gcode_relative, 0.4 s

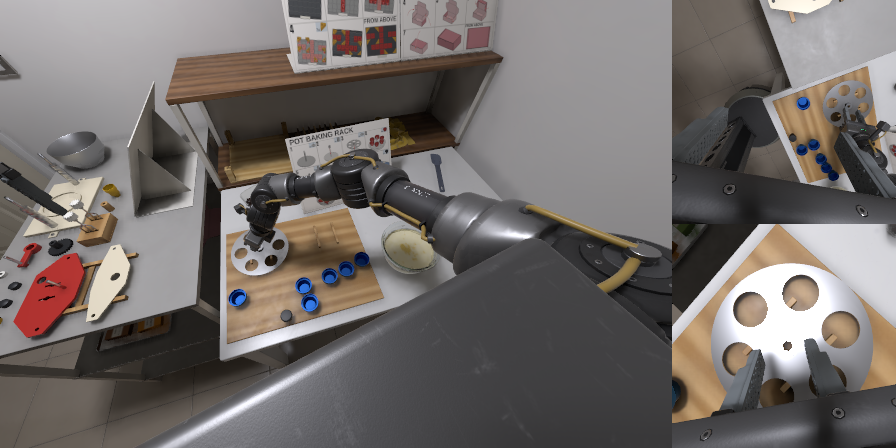R 608 36 824, 27 27 -92, 71 -70 0, 42. L 460 302 1242, 0 0 -100, 72 -69 0, 110. Base. Head -26 54. Camera 116 -30 1511, 53 -25 -81, -43 -90 0

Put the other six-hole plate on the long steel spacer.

T1 G91 G1 X1.0 Y0.5 Z-1.3
